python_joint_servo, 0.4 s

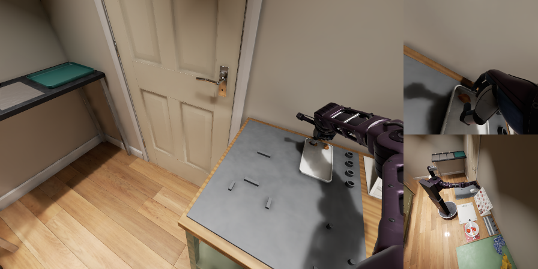R joints 90 59 -120 49 74 -48 67, 538 -586 32, 0 0 -100, 47 -88 0, 16, tips 14 19 91, 14 60 92, 5 36 62, -8 34 56, -18 33 50. Torso joints 660. Base. Head -14 41. Camera 133 -24 530, 73 -18 -66, -24 -97 0
arm.servo_j([1.578, 1.038, -2.091, 0.850, 1.290, -0.829, 1.172])
arm.gripper.move(0.016)
arm.move_thumb(0.014, 0.019, 0.091)
arm.move_index(0.014, 0.060, 0.092)
arm.move_middle(0.005, 0.036, 0.062)
arm.move_ring(-0.008, 0.034, 0.056)
arm.move_little(-0.018, 0.033, 0.050)
torso.move(0.660)
base.move(0.000, 0.000, 0.000)
head.move(-0.244, 0.715)

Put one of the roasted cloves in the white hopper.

arm.servo_j([1.537, 1.037, -2.094, 0.880, 1.253, -0.802, 1.242])
arm.gripper.move(0.017)
arm.move_thumb(0.014, 0.018, 0.090)
arm.move_index(0.014, 0.060, 0.091)
arm.move_middle(0.006, 0.036, 0.062)
arm.move_ring(-0.009, 0.034, 0.055)
arm.move_little(-0.017, 0.033, 0.050)
